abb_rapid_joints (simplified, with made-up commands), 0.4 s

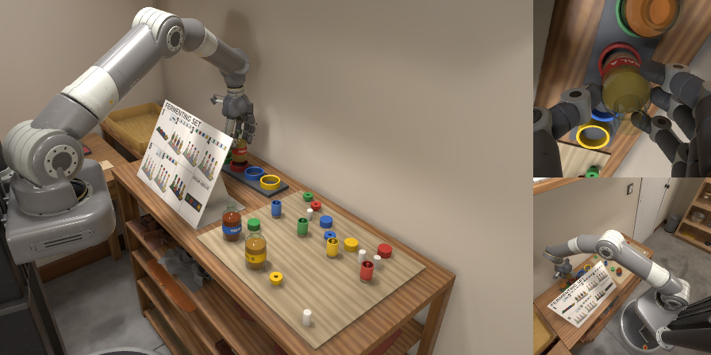R joints -29 56 11 65 -29 67 -13, 645 411 136, 4 3 -100, 82 57 5, 49, tips 0 -32 175, 30 26 176, 0 40 179, -30 22 175. Torso joints 809. Base. Camera 140 -897 796, 37 78 -50, 91 -42 1
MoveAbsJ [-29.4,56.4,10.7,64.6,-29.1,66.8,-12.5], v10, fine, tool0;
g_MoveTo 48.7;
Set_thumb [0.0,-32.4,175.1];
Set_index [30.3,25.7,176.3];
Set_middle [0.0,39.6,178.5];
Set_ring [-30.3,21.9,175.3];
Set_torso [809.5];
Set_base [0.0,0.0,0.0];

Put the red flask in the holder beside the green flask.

MoveAbsJ [-29.4,58.0,10.6,64.8,-28.7,64.8,-11.8], v60, fine, tool0;
g_MoveTo 34.0;
Set_thumb [0.0,-2.0,164.2];
Set_index [30.3,11.6,171.9];
Set_middle [0.0,8.7,170.3];
Set_ring [-30.3,14.9,172.8];
